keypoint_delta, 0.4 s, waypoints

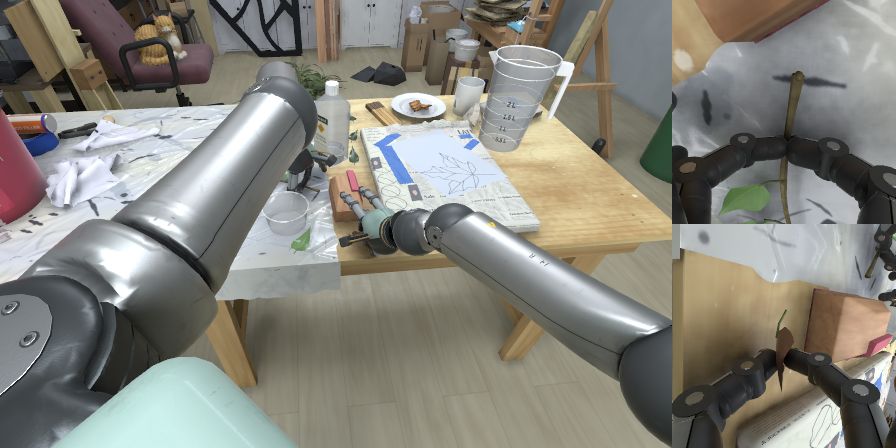R 62 565 560, -29 68 68, -28 -74 62, 1, tips 0 -12 145, 23 90 139, 0 7 146, -23 90 139. L -87 583 747, 2 99 16, -41 16 -90, 0, tips 0 10 129, 23 -81 143, 0 -5 131, -23 -81 143. Camera 595, 0 70 72, 100 0 0

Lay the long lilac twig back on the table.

R499500501499496501502503496t500502499i500500500m500496498r500500500 L500505500498501496501499504t500494496i500500500m500503499r500500500
